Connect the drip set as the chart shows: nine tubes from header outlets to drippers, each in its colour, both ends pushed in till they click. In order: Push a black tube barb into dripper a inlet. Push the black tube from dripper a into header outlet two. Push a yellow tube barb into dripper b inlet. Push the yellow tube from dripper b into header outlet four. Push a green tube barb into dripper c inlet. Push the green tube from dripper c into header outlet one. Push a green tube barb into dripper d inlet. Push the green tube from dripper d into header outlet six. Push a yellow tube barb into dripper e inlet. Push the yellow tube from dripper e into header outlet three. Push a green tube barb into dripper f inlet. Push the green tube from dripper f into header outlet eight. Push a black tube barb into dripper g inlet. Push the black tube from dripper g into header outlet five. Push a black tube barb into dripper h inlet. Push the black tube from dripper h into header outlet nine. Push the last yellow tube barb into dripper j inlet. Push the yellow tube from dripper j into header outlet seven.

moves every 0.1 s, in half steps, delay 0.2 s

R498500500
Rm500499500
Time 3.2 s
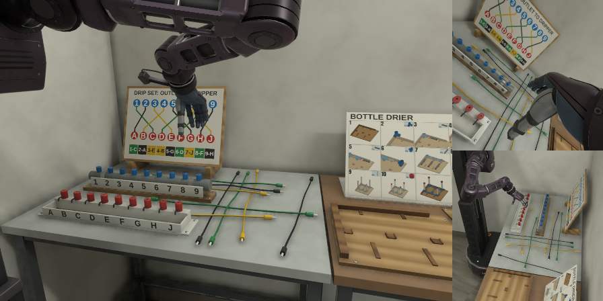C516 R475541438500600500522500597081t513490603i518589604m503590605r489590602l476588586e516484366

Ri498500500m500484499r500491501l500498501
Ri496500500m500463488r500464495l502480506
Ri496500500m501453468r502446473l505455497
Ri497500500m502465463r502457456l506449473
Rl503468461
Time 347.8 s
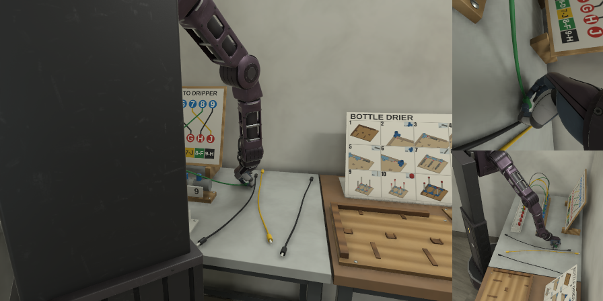C516 R519609502536590525442501582004t515527591i515550593m505536562r491534555l482533550e509506453

Rt501510494i502490493m500500497l500500498
Rt501512494i502489494r500500497
Rt501512495i502488494m500500497l501500498
Rt501513494r500500498l501500498
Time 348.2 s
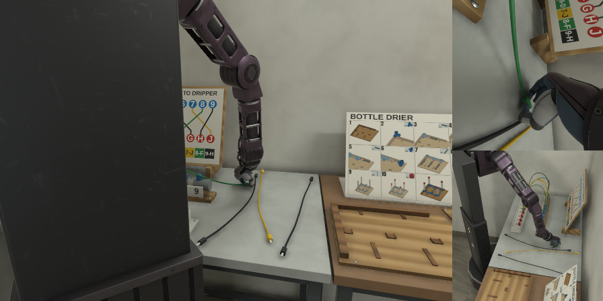C516 R519609502536590525442501582003t515527589i516549591m505536560r492534553l482533548e509506453

Rt502513494i501487493m500500497r500500498
Rr500500498l500500498
hold
Ri502487491m500500498r500500498l500500498
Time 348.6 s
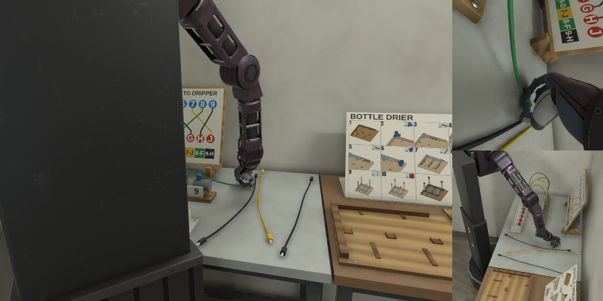C516 R519609502536590525442501582001t513528589i517548592m505536557r492534551l483533546e509506453

Re509504487
Re515506479
Rm500501498r500501498l500501499e515508477
R498496500e513508479
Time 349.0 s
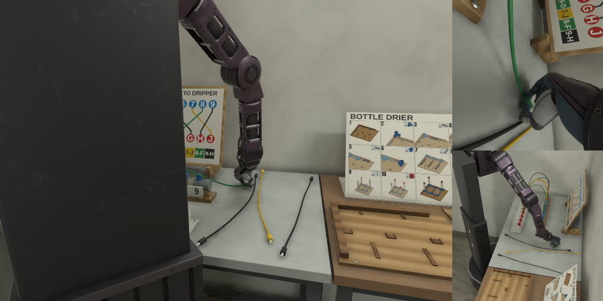C516 R519609502536590524442501582002t514528590i515548592m505536555r492534549l482533544e511506451

Re511508479
Re509510479
Re507510478
Re507510478
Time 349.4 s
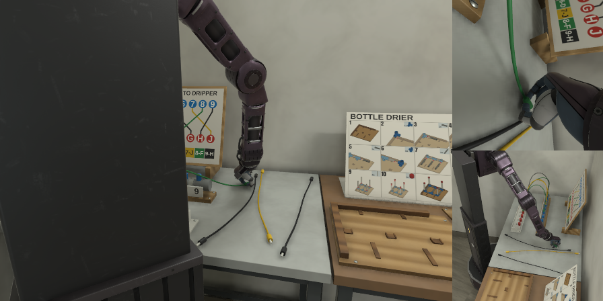C516 R519609502536590524442501582002t514528590i515548592m505537553r492535548l482534543e513508446

Re505512478
R496498498e503512478
Re503512480
R496492496500500502500e511506477
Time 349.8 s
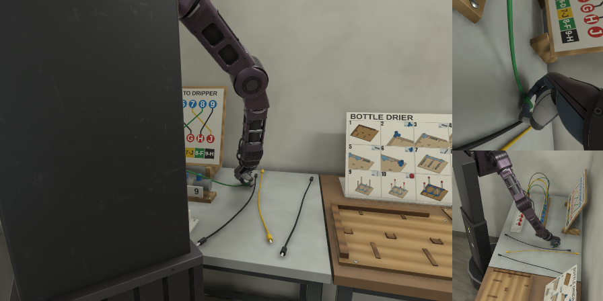C516 R519609502536590524442501582002t514528590i515548592m505537553r492535548l482534543e514510441

R494472496498502504500e528488474
R488450497496502508500e547464479
R478432495495502516500e558436500
R469422490489502523500e559414518
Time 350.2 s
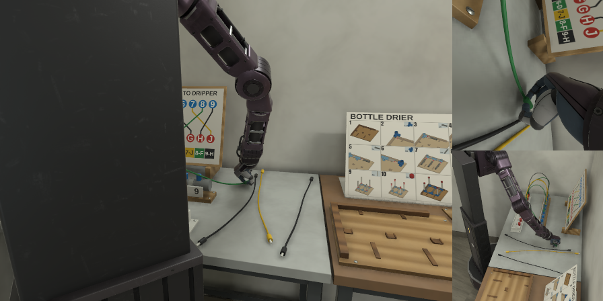C516 R518604502533592523443500582002t514528590i515548592m505537553r492535548l482534543e519508437

R463412486486504527500
R459406484484506531500
R457404485482508535500
R457406485482506535500
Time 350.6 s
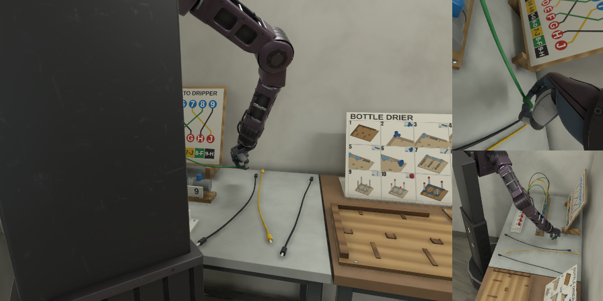C516 R512587499516598514446497584002t514528590i515548592m505537553r492535548l482534543e531488441

R457412487484506533500
R459418488484506531500
R459420488484506531500
R457420485484506533500e523486451
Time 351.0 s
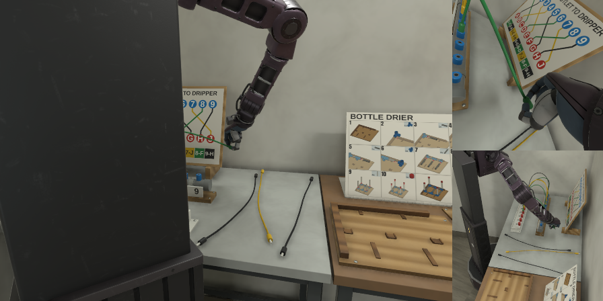C516 R501567496491600501451495587002t514528590i515548592m505537553r492535548l482534543e536474439

R457426483484506533500e521506443
R457434481482508533500e517516443
R453446481482508533500
R449452479482506535500
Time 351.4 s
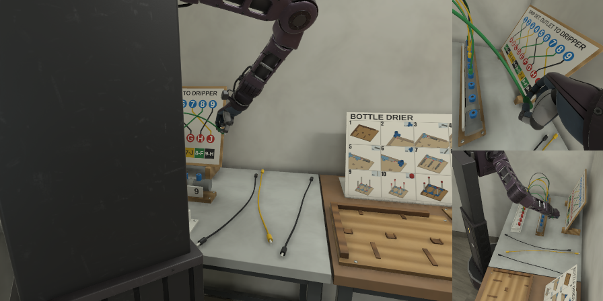C516 R493554492471595492456494589002t514528590i515548592m505537553r492535548l482534543e540472430

R445456481484506535500
R445456479484506535500
R447462479482506533500
R447470479482506533500
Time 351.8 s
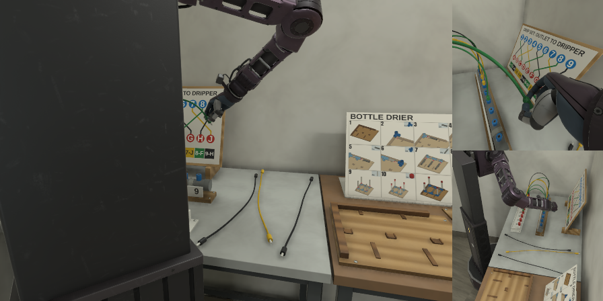C516 R480543487445581482462495592002t515528590i515548592m505537553r492535548l482534543e541475425

R453496481484506531500
R457526483486506529500
R461560486487506525500
R465586488489506523500
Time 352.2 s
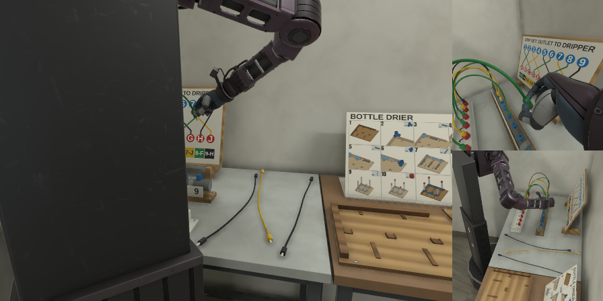C516 R470544483428565476467498594002t515528590i515548592m505537553r492535548l482534543e539483422

R469596490491504521500
R475596489493504516500
R482590493495502510500
R490584497496502504500
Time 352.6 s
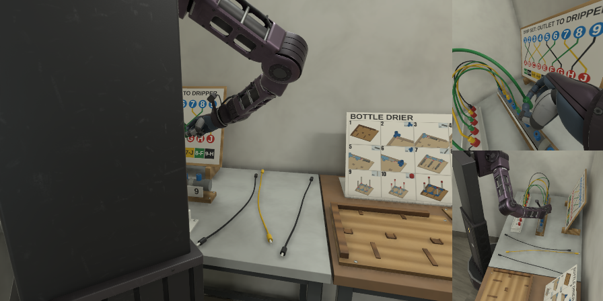C516 R464563481419552474470500595002t515528590i515548592m505537553r492535548l482534543e529504419

R494574498
R498562498
R498542498500500498500
R498524500
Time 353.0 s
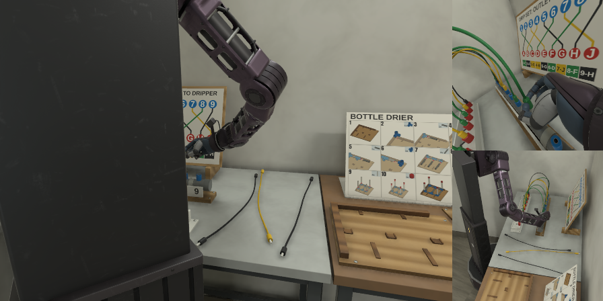C516 R463576481418551474470500595002t515528590i515548592m505537553r492535548l482534543e519515420

R500514500
R500508500
R498504500
hold
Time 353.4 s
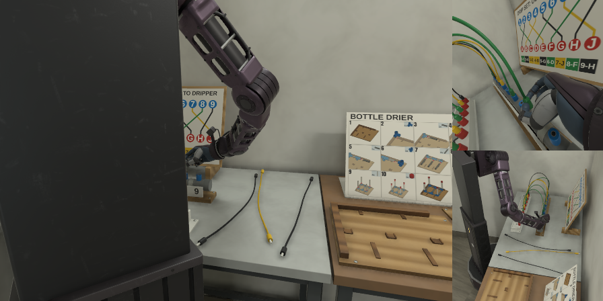C516 R463580481418551474470500595002t515528590i515548592m505537553r492535548l482534543e516517420

hold
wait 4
R500506500499500510500
R500512500499500520500
R498514500499500516500
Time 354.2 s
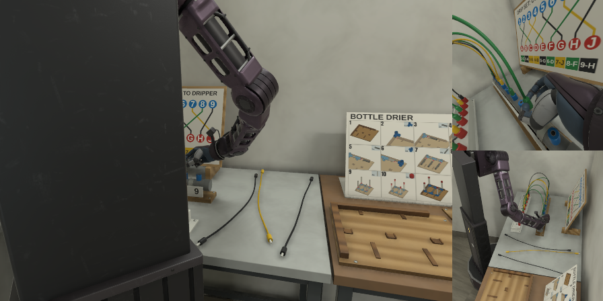C516 R464581481417549474470500595002t515528590i515548592m505537553r492535548l482534543e515518421

R496514500
R498514500
R498514498
R498512498t502512495r500501499l500501499
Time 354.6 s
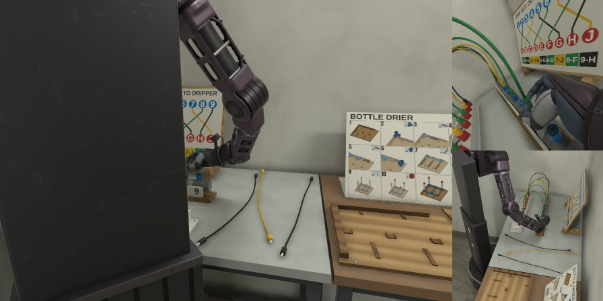C516 R463583481414543474470498595002t515528590i515548592m505537553r492535548l482534543e510521423

R500510496
hold
hold
R500504498
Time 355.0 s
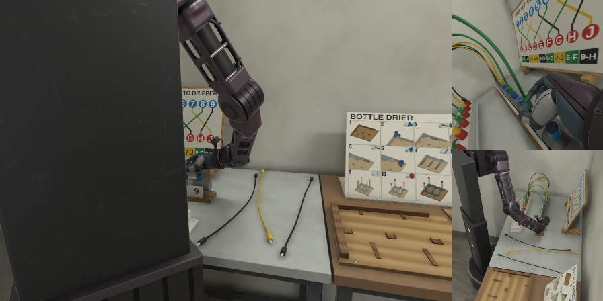C516 R463585481414543474470498595002t515528590i515548592m505537553r492536547l482535542e508522424

hold
hold
hold
hold
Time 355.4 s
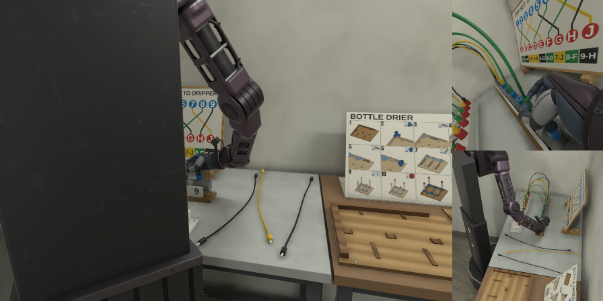C516 R463585481414543474470498595002t516528590i515548592m505537553r492536547l482535542e508522424

hold
hold
R502506494t501515493i503485489
R502506492t502519490i505481486
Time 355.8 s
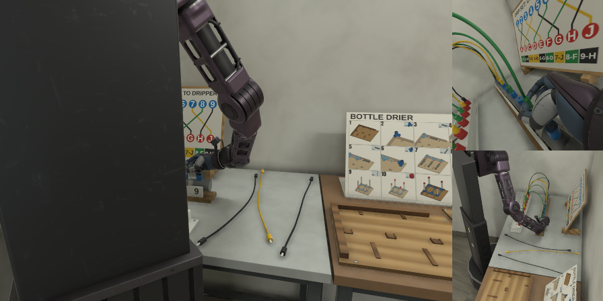C516 R463585481414543474470498595002t516528590i515548592m505537553r492536547l482535542e508522424

R502510492i505480485
R502512494t502519489
R502514494i505480484
R500514494
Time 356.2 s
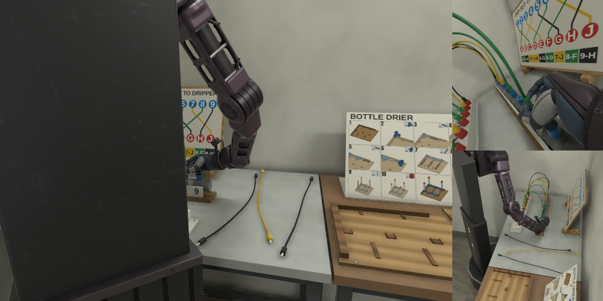C516 R464585481413543474470497595002t516529589i516548592m505537553r492536547l482535542e508522424

R502516494
R502518494
R500514496
R502510496
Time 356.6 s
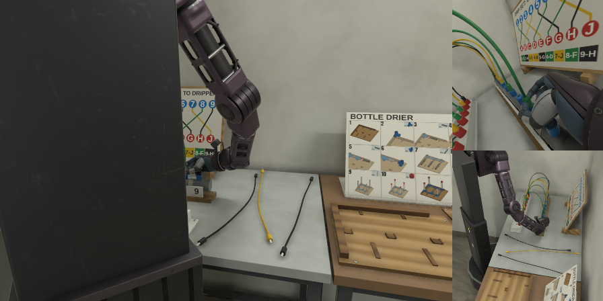C516 R463587481413543474470497595001t516529589i516548592m505537553r492536547l482535542e506523425

Rt501519489i504480486
hold
hold
R500510496
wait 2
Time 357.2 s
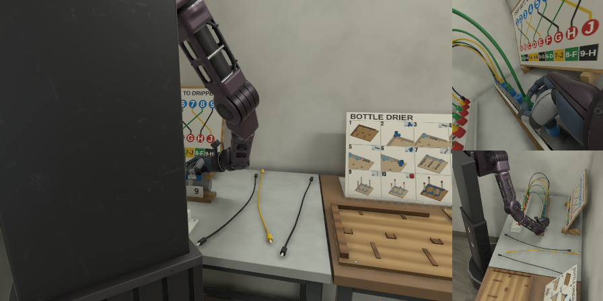C516 R463587481413543474470497595001t517529589i516548592m505537553r492536547l482535542e506523426

R500502498
R498496498
R498494500
hold
hold
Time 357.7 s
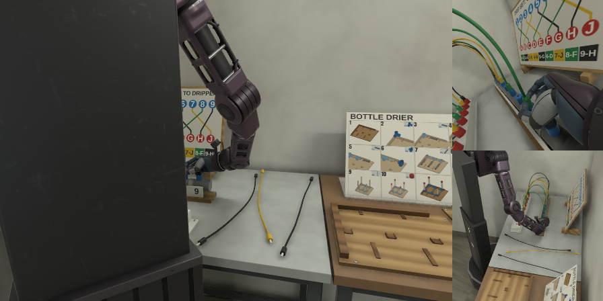C516 R463586481414543473470498595001t516529590i516548592m505537553r492536547l482535542e507523425

hold
Rt501510494i502489493
Rt501500500i500499500
Rt500498500i500502500
R496500498t500496500i500504500
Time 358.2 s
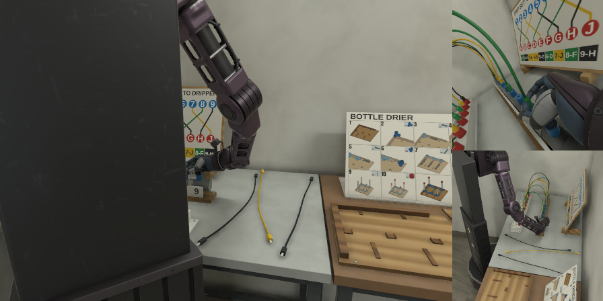C516 R464586481414543474470498595003t515528590i515549593m505537553r492536547l482535542e508522425

R496500498t500493500i500508499m500499502r500500501l500500501
Rt499493500i499508499m500500505r500499505l500498504
Rt499498501i499504500m500499506r500499504l500499503
Rm500500505l501498505
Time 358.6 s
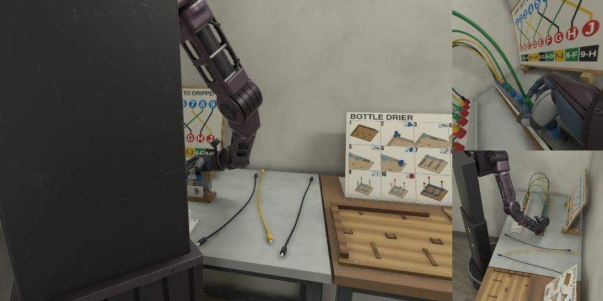C516 R463586481414543474470498595014t515521590i515557592m505537556r492535550l482534545e508522425

Rt500502500i500499500m500500504r500498503
Rm500500503l501499503
Rr500499503
Rl500500501
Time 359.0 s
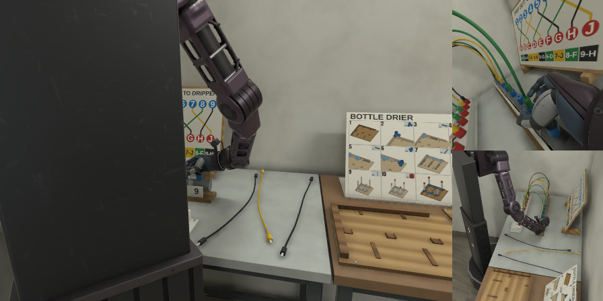C516 R463586481414543474470498595011t514523590i515557592m505536562r492533554l482532549e508522425

hold
R506492502r500501501l500500501
R522478507e514490495
R533470510500502494500
R533468510499504488500
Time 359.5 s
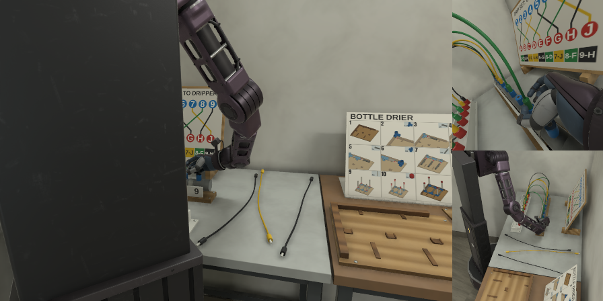C516 R466583482414543474470498595011t514523590i515556592m505536562r492534555l482532550e509522424

R529470508501508480500
R525474509500510472500
R520480507500512468500
R520484507500514466500
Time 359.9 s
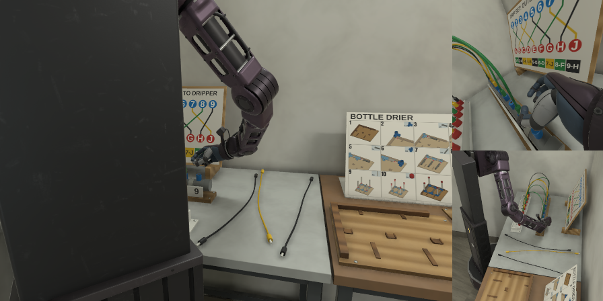C516 R472579484419555478475502597011t514523590i515556592m505536562r492534555l482532550e519514420

R520486507500514466500
R519484509500514466500
R517484511500514466500
R515486509502512466500
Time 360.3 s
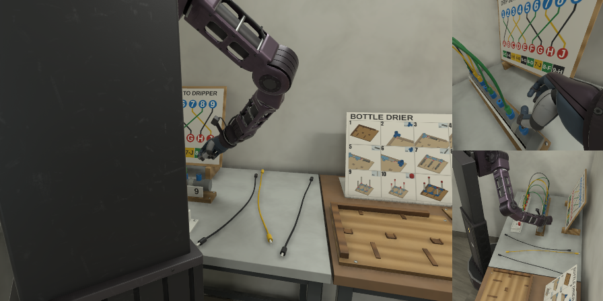C516 R477576485433573485486508599011t514523590i515556592m505536562r492534555l482532550e530501422

R515486509502512466500e514400597
R517486511500514466500e498410594
R523486511500516464500
R525486509500514462500
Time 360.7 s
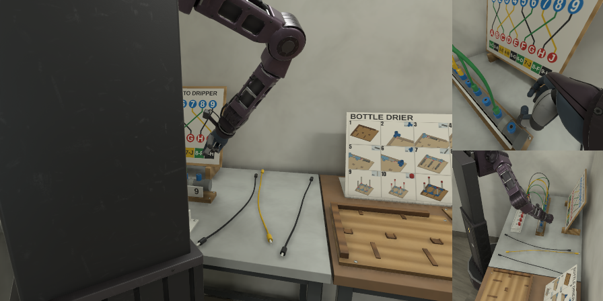C516 R482574488454588491499509600011t514523590i515556592m505536562r492534555l482532550e534482440

R524488507500514462500
R522488507500514464500
R520490507498512464500
R518488507498512464500
